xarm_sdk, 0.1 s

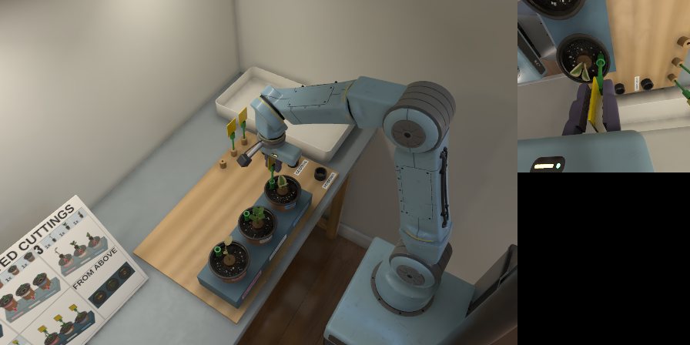R 483 -2 999, 2 3 -100, 100 0 2, 19. Base. Camera 114 556 1797, 37 -50 -78, -83 -55 -4
arm.set_servo_cartesian([483.2, -1.9, 999.0, 178.8, -1.6, 90.1])
arm.set_gripper_position(220)
base.move(0.0, 0.0, 0.0)

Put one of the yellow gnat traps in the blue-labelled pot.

arm.set_servo_cartesian([483.2, -1.9, 999.1, 178.8, -1.6, 90.1])
arm.set_gripper_position(309)
